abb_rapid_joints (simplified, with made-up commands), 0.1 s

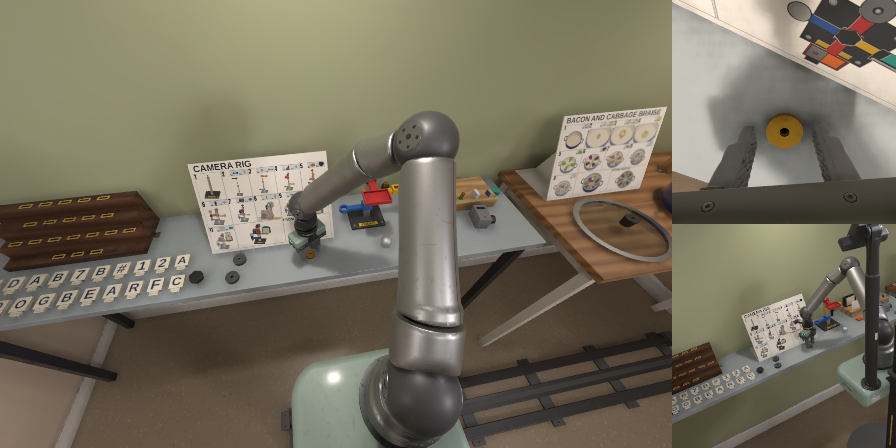R joints 18 48 45 114 -53 42 31, 485 144 18, -1 0 -100, 50 -87 0, 48. Torso joints 533. Base. Camera 9 137 720, 64 -11 -76, -17 -99 0
MoveAbsJ [17.5,48.3,45.1,113.6,-52.6,41.7,30.6], v10, fine, tool0;
g_MoveTo 47.5;
Set_torso [532.8];
Set_base [0.0,0.0,0.0];

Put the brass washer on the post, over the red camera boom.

MoveAbsJ [17.1,48.6,44.5,113.6,-53.1,41.1,31.1], v50, fine, tool0;
